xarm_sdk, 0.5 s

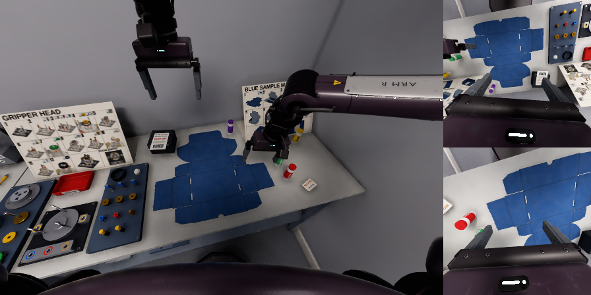R 463 -143 178, 3 13 -99, -5 99 13, 110. L 498 121 417, 0 0 -100, 0 100 0, 110. Base. Head 0 49. Camera 134 -1 620, 66 0 -76, 0 -100 0
right.set_servo_cartesian([463.5, -142.9, 177.9, 172.5, 2.2, -177.2])
right.set_gripper_position(850)
left.set_servo_cartesian([497.6, 121.0, 417.2, 179.9, -0.1, 180.0])
left.set_gripper_position(850)
base.move(0.0, 0.0, 0.0)
head.move(0.0, 48.8)

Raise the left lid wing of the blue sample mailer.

right.set_servo_cartesian([475.4, -167.0, 183.9, 179.6, 4.7, -180.2])
left.set_servo_cartesian([497.8, 121.0, 417.1, 179.9, 0.0, 180.0])
head.move(0.0, 48.7)
